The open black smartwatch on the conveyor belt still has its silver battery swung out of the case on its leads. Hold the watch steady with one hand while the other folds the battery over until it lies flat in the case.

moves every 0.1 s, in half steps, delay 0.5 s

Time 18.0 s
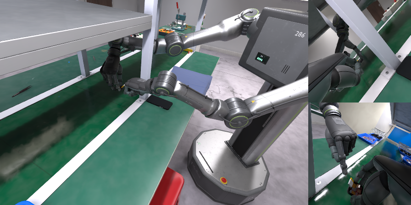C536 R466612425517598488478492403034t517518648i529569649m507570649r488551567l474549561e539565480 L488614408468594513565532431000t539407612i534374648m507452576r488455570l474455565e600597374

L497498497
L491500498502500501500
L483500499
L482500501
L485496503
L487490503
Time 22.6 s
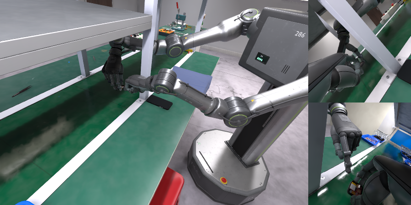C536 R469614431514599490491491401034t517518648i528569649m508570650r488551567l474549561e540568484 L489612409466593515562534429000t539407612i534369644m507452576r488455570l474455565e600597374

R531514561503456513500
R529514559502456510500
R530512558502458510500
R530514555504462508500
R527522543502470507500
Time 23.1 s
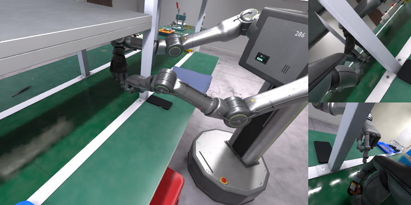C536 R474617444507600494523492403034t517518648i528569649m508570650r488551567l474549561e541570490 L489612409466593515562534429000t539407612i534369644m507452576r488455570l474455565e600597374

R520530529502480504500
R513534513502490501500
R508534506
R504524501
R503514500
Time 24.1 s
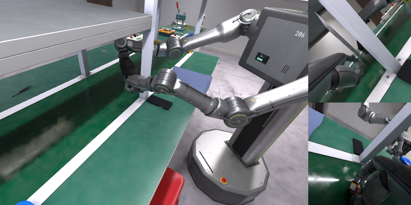C536 R481628459500600497557498418034t517518648i528569649m508570650r488551567l474549561e543574495 L489612409466593515562534429000t539407612i534369644m507452576r488455570l474455565e600597374

L501498498
Rt501512499i499495499m500494498
Rt501500500i500500501m500499500
Rt500499500i500501500m500501500
hold
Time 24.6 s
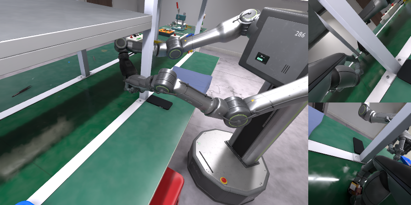C536 R481628459499600498557498418034t517518648i528569649m508570649r488551567l474549561e543574495 L489612409466593515562534429000t539407612i534369644m507452576r488455570l474455565e600597374

Rt500500499i500501499m500501500
Rt500499500i500501500m500501500
Rt500496500i500505500m500505500r500500501l500500501
Rt500495500i500512500m500513499r500500504l500500503
Rt501492500i500517500m500518499r500499505l500499504
Rt501490500i500518500m500518500r500497507l501497506
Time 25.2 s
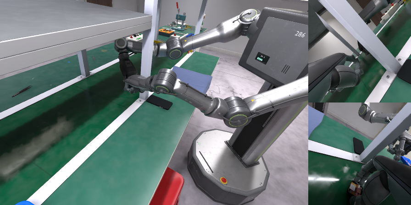C536 R481628459500600498557498418037t517516648i528571650m508571650r488551567l474549561e543575495 L489612409466593515562534429000t539407612i534369644m507452576r488455570l474455565e600597374

Rt501487499i500515499m500514500r500498506l501498504
Rr500499505l501500503
Rt500493499i500504500l501500502
Rt500503501r500500502
Rt500506501r500499502l500500502
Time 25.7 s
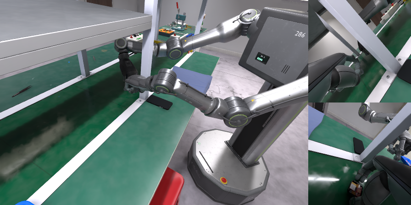C536 R481628459500600498556498418058t518511648i529586650m508587649r488550571l473549564e543575495 L489612409466593515562534429000t539407612i534369644m507452576r488455570l474455565e600597374

Rt500508501l500500502
Rt500506500
Rt500505500l501499501
hold
Rt499503500
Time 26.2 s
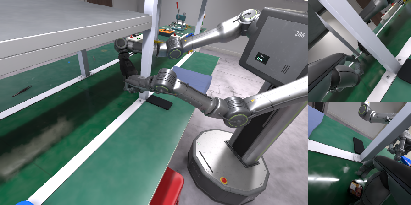C536 R481628459500600497556498417079t518501648i529598649m508597649r488548578l475547569e543575495 L489612409466593515562534429000t539407612i534369644m507452576r488455570l474455565e600597374

hold
hold
hold
Rt500501500
hold
Rt500501500
Rt501500500
Rt500499500
hold
hold
hold
hold
Rt500499500
hold
hold
hold
Rt500498500
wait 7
Rt501499500
hold
hold
hold
hold
hold
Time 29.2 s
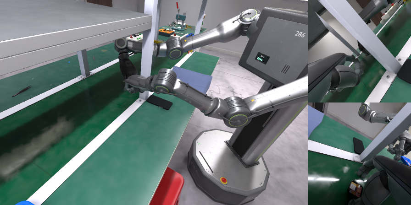C536 R481628459499600498557498418073t518507648i529598649m508598649r488547579l475546571e543575495 L489612409466593515562534429000t539407612i534369644m507452576r488455570l474455565e600597374

R504490498 L508496493
R504478498 L513494484
R504460508500502500500t500501500 L522492466
R502446523500508500500 L530488447
R502444548500518500500t499503500 L540484432
R500450577500530500500 L545482426
R498458601500540500500t500503500 L544482423
R497464616500544500500t500503500 L546484424
R497468608498542499500t500503500 L540484432
R500474590498534499500t500503500 L532488444
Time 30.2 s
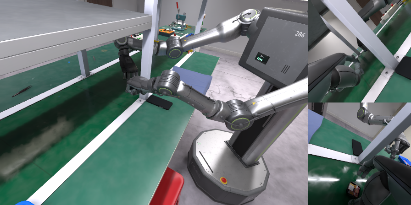C536 R480621462499600498553498415072t518508648i529598649m508598649r488547579l475546571e544574499 L493610401466593515562534430000t539407612i534369644m507452576r488455570l474455565e602600370

R501482560500524500500 L523492462
R502490532 L512496479
hold
L503498497
hold
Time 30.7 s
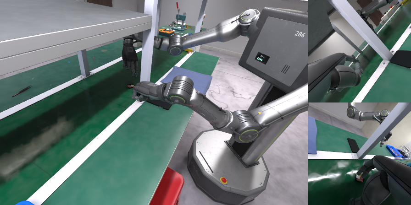C536 R479614483499600498528498404068t518512648i529598649m508598649r488547579l475546571e549576520 L501607387466593515562534430000t539407612i534369644m507452576r488455570l474455565e607605360

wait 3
R501498498
hold
hold
R503496497
hold
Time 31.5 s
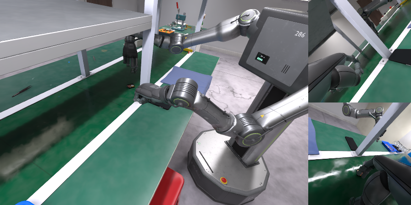C536 R479613487499600498522498403067t518513648i529598649m508598649r488547579l475546571e550576524 L502607384466593515562534429000t539407612i534369644m507452576r488455570l474455565e607605357

hold
hold
hold
hold
hold
hold
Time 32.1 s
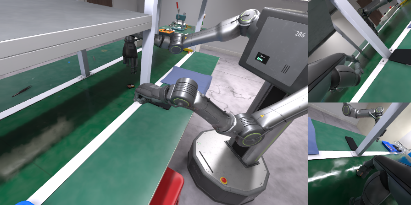C536 R479613487499600498522498403067t518513648i529598649m508598649r488547579l475546571e550575524 L502607384466593515562534429000t539407612i534369644m507452576r488455570l474455565e607605357

hold
hold
hold
hold
hold
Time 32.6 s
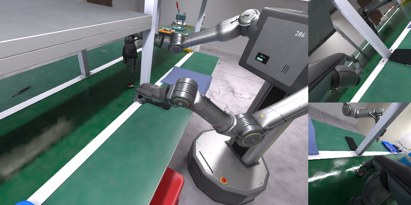C536 R479613487499600498522498403067t518513648i529598649m508598649r488547579l475546571e550575524 L502607384466593515562534429000t539407612i534369644m507452576r488455570l474455565e607605357

done
